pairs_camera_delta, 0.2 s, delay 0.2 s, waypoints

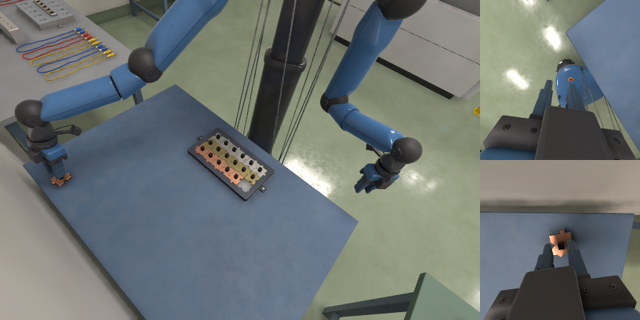R -599 38 790, -24 71 66, -86 -47 20, 28. L 436 100 859, -12 57 81, -99 -4 -12, 28. Base. Camera 791, 12 -57 -81

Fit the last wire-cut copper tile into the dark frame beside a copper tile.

R: position x=-3 y=+11 z=+19 grip=-5 | L: position x=-1 y=+0 z=+1 | base forward=+0 left=+0 turn_left=+0.1
